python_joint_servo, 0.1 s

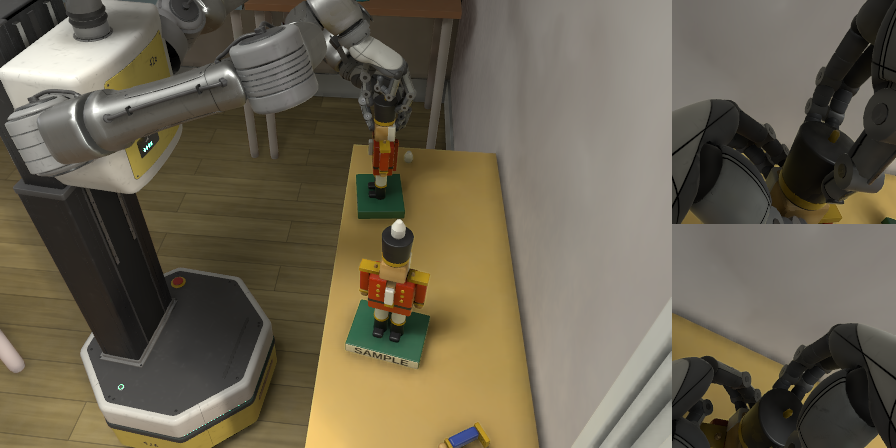R joints 110 19 -84 103 73 -90 115, 570 174 273, 0 0 -100, 99 -13 0, 47, tips 13 20 134, 26 82 135, 7 83 135, -11 47 61. L joints 52 85 -55 124 -129 25 -69, 571 183 212, 20 -81 -54, -97 -24 0, 37, tips 14 -24 134, 26 -77 135, 6 -77 135, -11 -46 60. Torso joints 639. Base. Camera 689 -834 899, -16 70 -70, 98 21 -1
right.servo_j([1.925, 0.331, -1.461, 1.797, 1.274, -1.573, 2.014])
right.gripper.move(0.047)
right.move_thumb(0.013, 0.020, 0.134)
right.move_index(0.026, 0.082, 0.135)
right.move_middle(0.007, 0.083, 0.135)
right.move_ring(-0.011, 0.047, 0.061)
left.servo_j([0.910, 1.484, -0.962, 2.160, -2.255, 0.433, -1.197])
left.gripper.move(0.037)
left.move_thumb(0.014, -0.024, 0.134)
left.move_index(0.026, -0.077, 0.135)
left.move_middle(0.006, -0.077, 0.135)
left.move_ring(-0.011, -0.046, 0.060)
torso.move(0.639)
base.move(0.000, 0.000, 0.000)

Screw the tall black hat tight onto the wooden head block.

right.servo_j([1.851, 0.450, -1.442, 1.895, 1.159, -1.305, 1.599])
right.gripper.move(0.053)
right.move_thumb(0.013, 0.016, 0.134)
right.move_index(0.026, 0.085, 0.135)
right.move_middle(0.007, 0.087, 0.135)
right.move_ring(-0.011, 0.046, 0.060)
left.servo_j([0.909, 1.484, -0.962, 2.159, -2.255, 0.432, -1.197])
left.gripper.move(0.022)
left.move_thumb(0.013, -0.064, 0.119)
left.move_index(0.024, -0.057, 0.130)
left.move_middle(0.006, -0.059, 0.129)
